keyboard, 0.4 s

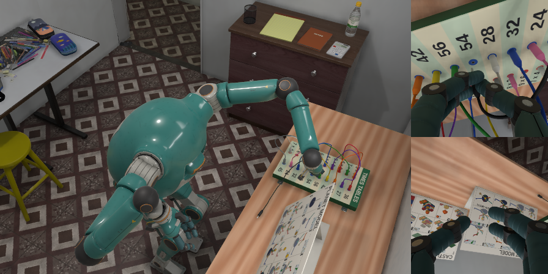R -41 1113 636, 51 86 -4, -1 4 100, 22, tips 0 -20 145, 12 19 146, -12 19 146. L 463 1347 1114, 25 84 48, -69 -19 69, 0, tips 0 3 144, 12 -2 145, -12 -14 147. Base. Camera 2193, 0 72 69, 100 0 0

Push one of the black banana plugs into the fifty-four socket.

L> f9 w2 i1 j2
